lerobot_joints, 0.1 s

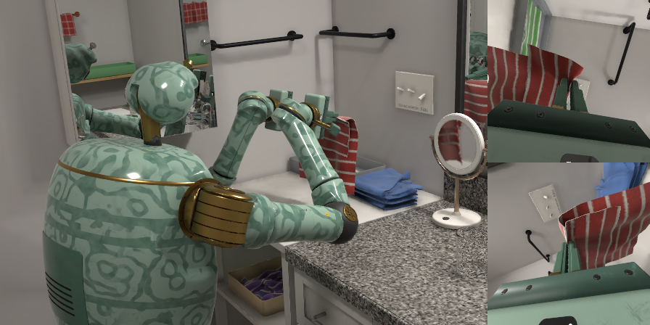R joints 80 7 -42 104 38 -101 -14, 666 -27 1153, 96 20 -21, -23 5 -97, 2. L joints 71 -5 -22 102 16 -107 -37, 692 122 1146, 96 12 -24, 25 -4 97, 8. Torso joints 219. Base. Camera -546 -1088 1508, 62 74 -28, 75 -66 -7
{"right_j1.pos": 80.3, "right_j2.pos": 7.2, "right_j3.pos": -41.5, "right_j4.pos": 104.5, "right_j5.pos": 38.2, "right_j6.pos": -101.3, "right_j7.pos": -13.9, "right_grip.pos": 2, "left_j1.pos": 70.8, "left_j2.pos": -5.2, "left_j3.pos": -22.3, "left_j4.pos": 101.5, "left_j5.pos": 15.7, "left_j6.pos": -107.1, "left_j7.pos": -37.2, "left_grip.pos": 7, "t1.pos": 219.3, "forward.pos": 0.0, "left.pos": 0.0, "turn_left.pos": 0.0}

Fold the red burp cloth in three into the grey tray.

{"right_j1.pos": 81.9, "right_j2.pos": 6.4, "right_j3.pos": -40.6, "right_j4.pos": 105.0, "right_j5.pos": 39.5, "right_j6.pos": -103.6, "right_j7.pos": -13.8, "right_grip.pos": 0, "left_j1.pos": 72.7, "left_j2.pos": -6.2, "left_j3.pos": -21.5, "left_j4.pos": 101.9, "left_j5.pos": 16.2, "left_j6.pos": -109.0, "left_j7.pos": -37.5, "left_grip.pos": 5, "t1.pos": 208.0, "forward.pos": -0.2, "left.pos": -0.1, "turn_left.pos": 0.0}
